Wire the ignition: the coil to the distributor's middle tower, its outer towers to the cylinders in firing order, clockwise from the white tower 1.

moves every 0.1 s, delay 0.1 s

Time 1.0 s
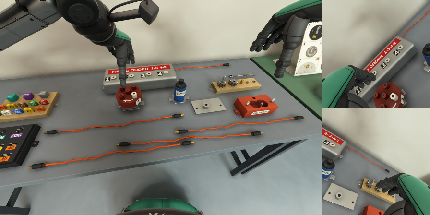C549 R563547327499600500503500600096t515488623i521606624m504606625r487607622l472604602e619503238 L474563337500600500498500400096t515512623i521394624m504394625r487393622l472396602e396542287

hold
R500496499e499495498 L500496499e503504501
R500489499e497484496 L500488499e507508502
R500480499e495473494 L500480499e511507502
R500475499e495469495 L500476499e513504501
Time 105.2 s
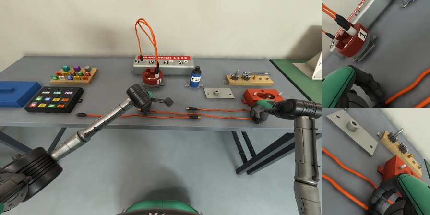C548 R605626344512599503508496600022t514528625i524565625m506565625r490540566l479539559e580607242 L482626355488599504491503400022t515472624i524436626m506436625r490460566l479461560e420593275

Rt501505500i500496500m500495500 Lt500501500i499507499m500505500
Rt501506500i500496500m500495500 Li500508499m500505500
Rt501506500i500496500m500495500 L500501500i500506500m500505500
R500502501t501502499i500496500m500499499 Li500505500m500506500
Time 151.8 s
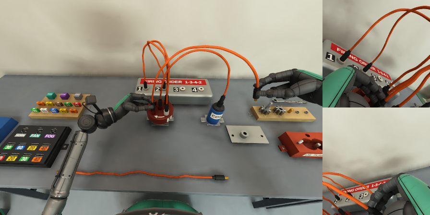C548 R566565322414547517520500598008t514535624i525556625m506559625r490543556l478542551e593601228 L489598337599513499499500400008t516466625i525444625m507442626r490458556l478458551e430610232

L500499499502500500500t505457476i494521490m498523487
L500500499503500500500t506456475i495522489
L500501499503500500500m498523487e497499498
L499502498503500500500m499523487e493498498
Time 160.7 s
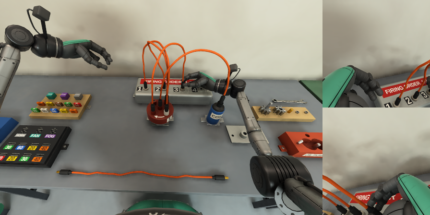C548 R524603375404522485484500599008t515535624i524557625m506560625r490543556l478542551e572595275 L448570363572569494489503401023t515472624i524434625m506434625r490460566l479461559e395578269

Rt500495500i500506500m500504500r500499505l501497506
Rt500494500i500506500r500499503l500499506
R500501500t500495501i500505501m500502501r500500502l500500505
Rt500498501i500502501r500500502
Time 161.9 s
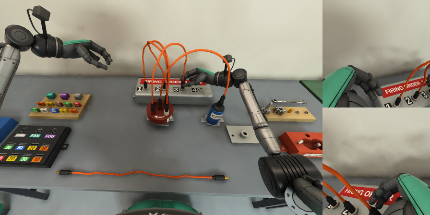C548 R524602375416552487484500599019t515530625i524564626m506564626r490541566l479539561e577593275 L448570363572569494489503401023t515472624i524434625m506434625r490460566l479461559e395578269

R496492499504500468500
R495493499504500469500
R495493499504500471500
R496495499504500475500
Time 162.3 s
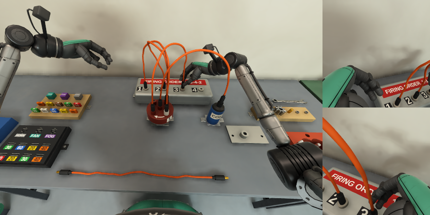C548 R523600375446584491485501599019t515530625i524564626m506564626r490541566l479539560e582587279 L448570363572569494489503401023t515472624i524434625m506434625r490460566l479461559e395578269

R497496499503499482500
R498498499501499488500
hold
R500499500500500498500
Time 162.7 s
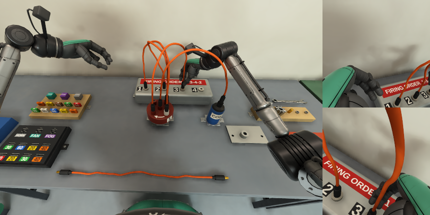C548 R523599375471596495484500599019t515530625i524564626m506564626r490541566l479539560e581582284 L448570363572569494489503401023t515472624i524434625m506434625r490460566l479461559e395578269

hold
hold
R499500499t500502500i500497500m500498500
R499499498t500506500i500494500m500494500
R500499498501500500500
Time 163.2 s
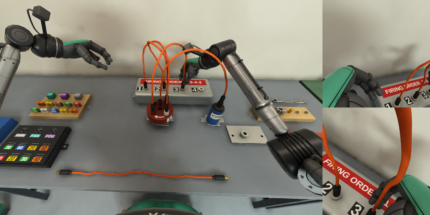C548 R523599375473596495484501599018t515530625i524563626m506564626r490541566l479539560e581582284 L448570363572569494489503401023t515472624i524434625m506434625r490460566l479461559e395578269

Rt500505499i499496499m500497499
R500500499t501507498i499495498m500497498r500500498l500500498
Rt500501500i500499500m500498500r500499500l500500499
Rm500499500
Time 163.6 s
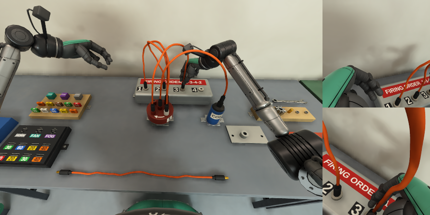C548 R523599374473596496484500599006t515537624i523556625m506559625r490541565l479539559e581582283 L448570363572569494489503401023t515472624i524434625m506434625r490460566l479461559e395578269

Rt500506498i500498499m500496498r500500499
Rr500501498l501501498
Rt501507498i500497499m500495498r500500497
Rt501507498i500498500r500500497l501500497
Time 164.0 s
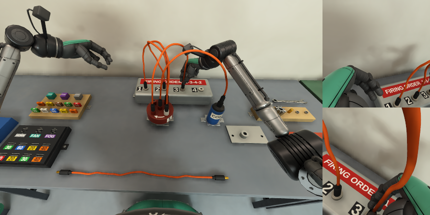C548 R523599374473596496484500599004t515538624i523554624m506559625r490540564l479539558e581582283 L448571363572569494489503401023t515472624i524434625m506434625r490460566l479461559e395578269

R500500500t501508497r500500497l500500498
R500501501t500507498r500500497l500500498
R500502501t500504499i499500500m499495499r500500497l500501498
R500504500t500503499i500501500m500496499r500501498l500501498
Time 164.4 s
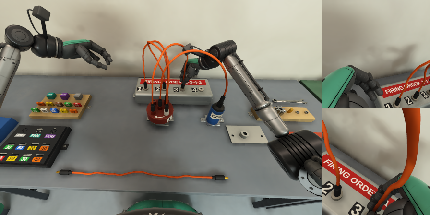C548 R523599374473596496484499599003t516539624i523553625m507560625r490540561l479540555e581582283 L448570363572569494489503401023t515472624i524434625m506434625r490460566l479461559e395578269

R500507500t500502499
R501509499t500501500m500497499r500501501l500500501
R501510499r500500502
R501512499t500503499m499497499
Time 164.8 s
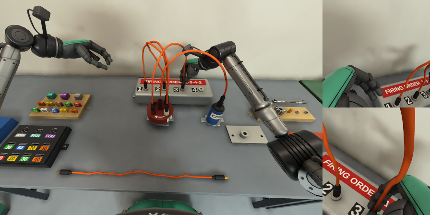C548 R523599375472596497484499599004t516538624i523554625m507559625r490541559l478541554e581583284 L448570363572569494489503401023t515472624i524434625m506434625r490460566l479461559e395578269

R500512500
R500512500t499503499
R500514500t499506499i500498500m500496499
R501516500m500495499r500501499
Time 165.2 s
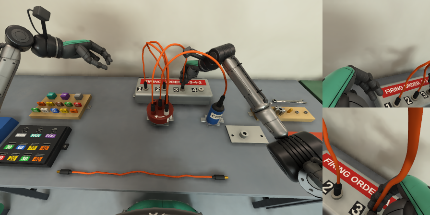C548 R523601375472596497484499599004t517538624i524554625m506559625r490541561l478540555e581583283 L448570364572569494489503401023t515472624i524434625m506434625r490460566l479461559e395578269

R501517500
R501519500i499498499
R501522500l501500499
R501524500t497504499m500496499r500500499
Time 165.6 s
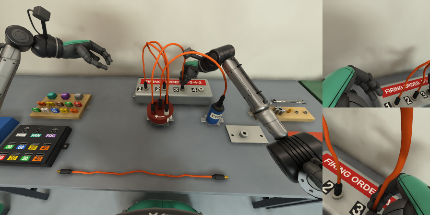C548 R523601375472596498484498599004t519538624i524554625m506559626r490542560l478540555e581584283 L448570364572569495489503401023t515472624i524434625m506434625r490460566l479461559e395578270

R501525500t497503499i499499500
R501528500t496502500r499500500
R501530500r500500501l500500501
R501502504499500500500t497505498i499498499m500495498
